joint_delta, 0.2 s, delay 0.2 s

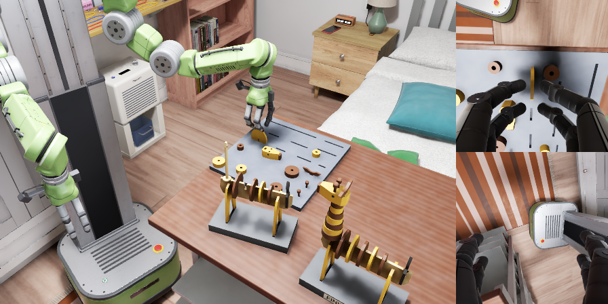R joints 2 -34 95 28 135 127 -47, 387 -194 93, -23 0 -97, -97 1 23, 126, tips 18 -74 147, 18 74 147, -18 74 147, -18 -74 147. L joints 36 -6 47 64 48 -132 -63, 416 464 89, 0 0 -100, -25 97 0, 17, tips 18 16 146, 18 -16 146, -18 -16 146, -18 16 147. Torso joints 802. Base. Camera 1234 -314 855, -62 48 -62, 63 77 -3

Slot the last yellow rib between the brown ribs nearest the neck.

Rt500500500i500500500m500500500r500500501 L501515450496458565458496t500497501i500503501m500503501r500496500 B500500500
